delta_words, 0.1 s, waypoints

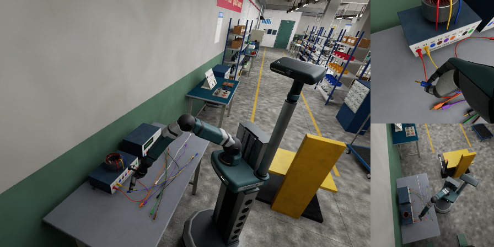R -267 1004 806, -24 73 -64, -31 56 77, 0, tips 15 37 124, 18 58 126, 7 45 63. Base. Camera 1108, 4 51 86, 100 -8 0

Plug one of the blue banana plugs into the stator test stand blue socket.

R left 32 away 42 tipnear 5 cw 19 tipright 5t502515495i501483494m500500500 B500500500
